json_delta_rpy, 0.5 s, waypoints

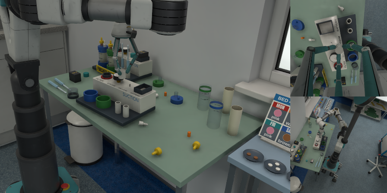R 353 -157 972, 0 -1 -100, -87 50 0, 26, tips 0 -18 199, 18 10 199, -17 10 199. Base. Camera -241 -1096 1394, 55 72 -44, 80 -59 3

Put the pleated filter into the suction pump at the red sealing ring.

{"arm": {"position": {"x": 5.7, "y": 139.1, "z": -1.6}, "rotation": {"roll": 0.3, "pitch": 0.0, "yaw": 0.0}, "grip": 0.07, "thumb": {"thumb_x": 0.0, "thumb_y": 7.7, "thumb_z": -2.2}, "index": {"index_x": -9.2, "index_y": -5.6, "index_z": -2.8}, "middle": {"middle_x": 9.3, "middle_y": -5.7, "middle_z": -3.2}}, "base": {"forward": 0.1, "left": 0.1, "turn_left": 0.0}}
